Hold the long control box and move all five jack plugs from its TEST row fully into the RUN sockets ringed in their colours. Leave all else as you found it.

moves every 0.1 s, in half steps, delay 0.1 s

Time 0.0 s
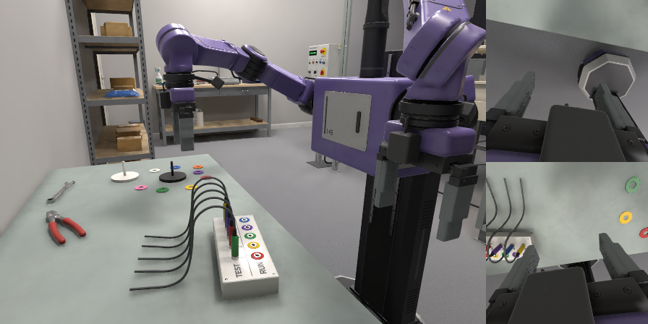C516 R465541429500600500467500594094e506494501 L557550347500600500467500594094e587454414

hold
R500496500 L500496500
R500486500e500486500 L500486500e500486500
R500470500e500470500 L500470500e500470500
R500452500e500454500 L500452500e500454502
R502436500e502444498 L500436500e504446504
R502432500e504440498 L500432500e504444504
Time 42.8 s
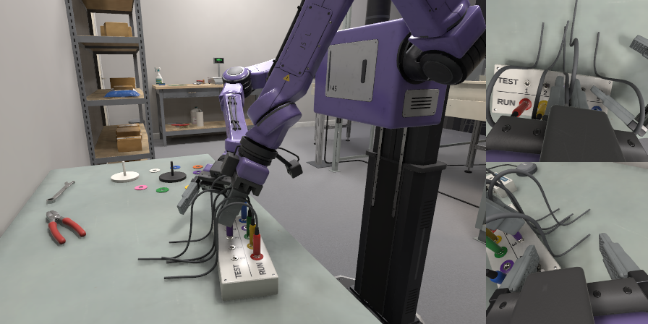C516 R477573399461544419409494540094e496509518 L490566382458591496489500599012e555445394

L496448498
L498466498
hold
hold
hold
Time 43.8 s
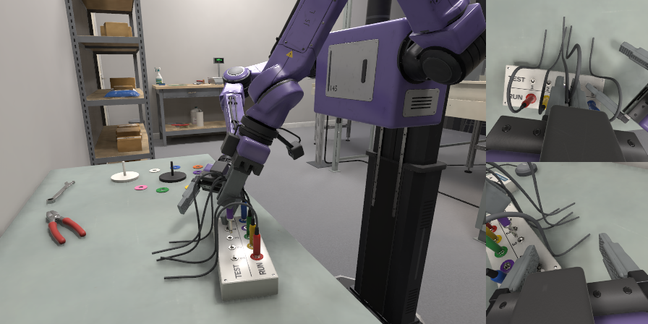C516 R477573399461544419409494540094e496509518 L490558382457590495489500599012e558440399

hold
hold
hold
hold
hold
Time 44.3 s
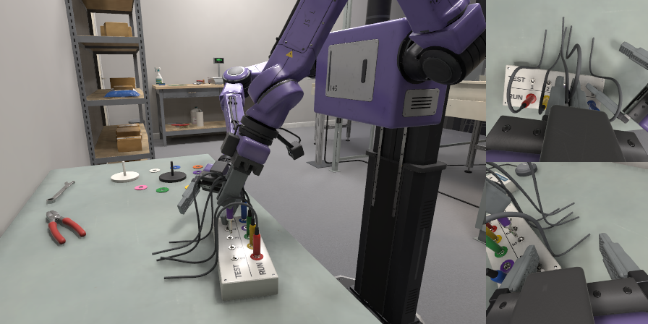C516 R477573399461544419409494540094e496509518 L490558382457590495489500599012e558440399

hold
hold
hold
hold
L502504508502510500500
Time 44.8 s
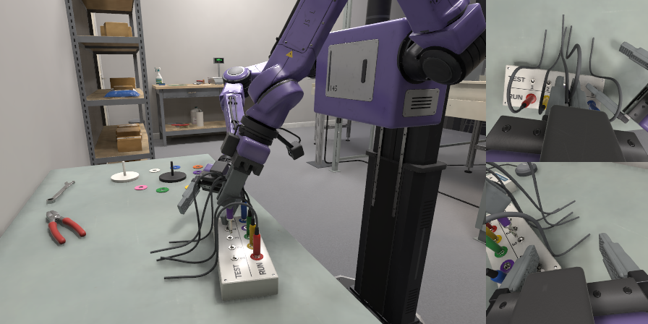C516 R477573399461544419409494540094e496509518 L490558382457590495489500599012e558440399

L507502520502522504500
L513500529502530504500
L517500533500534502500
L521500533500536500500
L523502531500536500500
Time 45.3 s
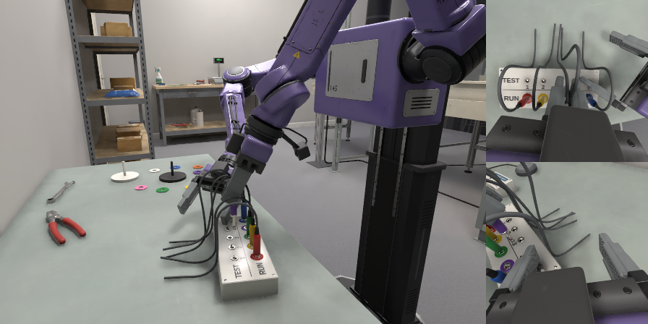C516 R477573399461544419409494540094e496509518 L493558386455589502505500600012e563439391

L525502529502536500500
L523502525502534500500
L517508519502526498500
L508514510
L500522504
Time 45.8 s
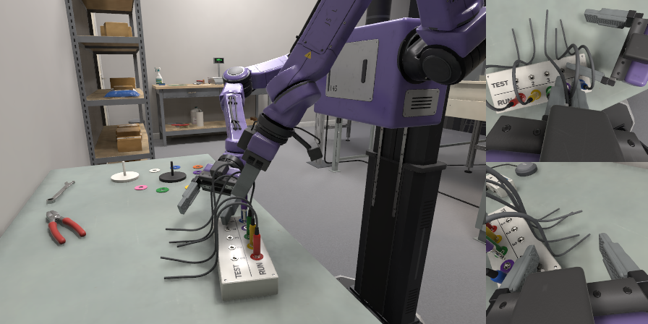C516 R477573399461544419409494540094e496509518 L498558392457589512527500596012e567439384

L498526500
L496532496
L496538496500500500500
L496542496
L496542496
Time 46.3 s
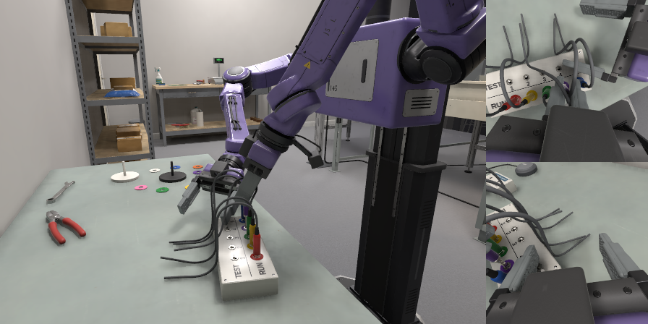C516 R477573399461544419409494540094e496509517 L498563393457590513528500596012e564443381

L496544496
L496544496
L494548496
L494546496
L494536494
